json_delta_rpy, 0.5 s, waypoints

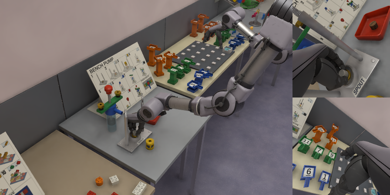R 581 -229 272, 0 0 -100, 100 0 0, 96, tips 15 -12 123, 26 105 124, 5 106 125, -16 106 122, -40 102 103. L 500 447 51, 2 17 -99, -99 15 0, 14, tips 15 -32 124, 22 -61 125, 5 -61 125, -12 -42 56, -28 -40 51. Base. Camera -270 1100 966, 60 -56 -58, -68 -73 1

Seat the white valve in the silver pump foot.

{"right": {"position": {"x": 0.0, "y": -0.2, "z": 0.1}, "thumb": {"thumb_x": 0.0, "thumb_y": 0.1, "thumb_z": 0.0}}, "left": {"position": {"x": 0.0, "y": 0.1, "z": -2.9}, "grip": 0.16, "thumb": {"thumb_x": -0.2, "thumb_y": 1.4, "thumb_z": 0.2}, "index": {"index_x": 0.0, "index_y": -1.1, "index_z": 0.0}, "middle": {"middle_x": 0.0, "middle_y": -0.9, "middle_z": 0.1}, "ring": {"ring_x": -0.1, "ring_y": 0.3, "ring_z": -0.1}, "little": {"little_x": 0.0, "little_y": 0.8, "little_z": 0.0}}, "base": {"forward": 0.2, "left": 0.1, "turn_left": 0.0}}
